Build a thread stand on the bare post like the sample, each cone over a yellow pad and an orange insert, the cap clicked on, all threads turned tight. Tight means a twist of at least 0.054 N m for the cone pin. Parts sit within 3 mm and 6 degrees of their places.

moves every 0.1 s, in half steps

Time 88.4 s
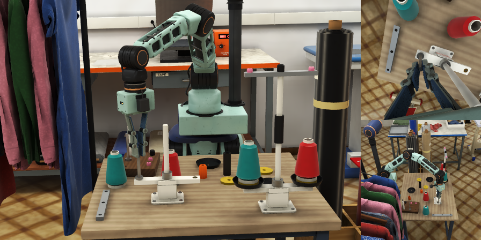C515 R466623624501600500581500558013e513532696

hold
hold
R500490500
R500474500
R500460500
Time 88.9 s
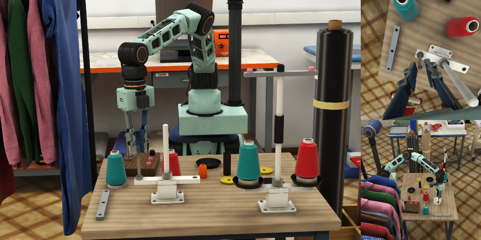C515 R466619624501600499581500558022e513531696

R500456500
R496456513500494502500
R491458538500480502500
R489462554500468500500
R486464560502464500500
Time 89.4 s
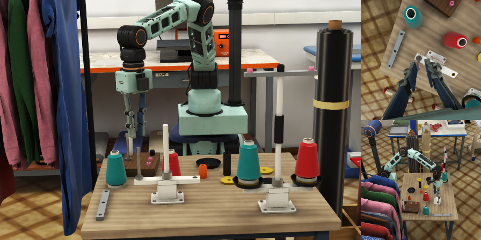C515 R464608632500600499570501571022e513524703

R484470563502462500510
R484474563502462500500
R484476563500462500500
R486480562500462500500
R487484564502462500500
